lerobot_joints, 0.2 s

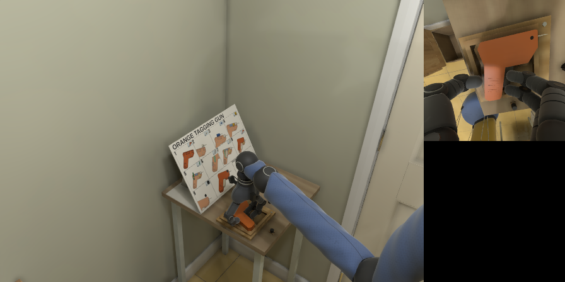R joints 9 5 34 91 -5 -101 94, 618 -597 34, 0 0 -100, -56 -83 0, 42, tips 0 -34 159, 15 31 160, -15 31 160. Torso joints 931. Base. Camera 372 378 1056, 30 -78 -56, -94 -35 -1
{"j1.pos": 8.8, "j2.pos": 5.1, "j3.pos": 34.4, "j4.pos": 90.8, "j5.pos": -5.2, "j6.pos": -100.6, "j7.pos": 94.4, "grip.pos": 28, "thumb_x.pos": 0.0, "thumb_y.pos": -33.6, "thumb_z.pos": 159.0, "index_x.pos": 15.2, "index_y.pos": 31.2, "index_z.pos": 160.0, "middle_x.pos": -15.2, "middle_y.pos": 31.4, "middle_z.pos": 160.0, "t1.pos": 931.2, "forward.pos": 0.0, "left.pos": 0.0, "turn_left.pos": 0.0}

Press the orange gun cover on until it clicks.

{"j1.pos": 8.9, "j2.pos": 5.1, "j3.pos": 34.4, "j4.pos": 91.1, "j5.pos": -5.1, "j6.pos": -100.9, "j7.pos": 94.4, "grip.pos": 28, "thumb_x.pos": 0.0, "thumb_y.pos": -33.6, "thumb_z.pos": 159.1, "index_x.pos": 15.2, "index_y.pos": 31.2, "index_z.pos": 159.9, "middle_x.pos": -15.2, "middle_y.pos": 31.1, "middle_z.pos": 159.9, "t1.pos": 931.2, "forward.pos": 0.0, "left.pos": 0.0, "turn_left.pos": 0.0}
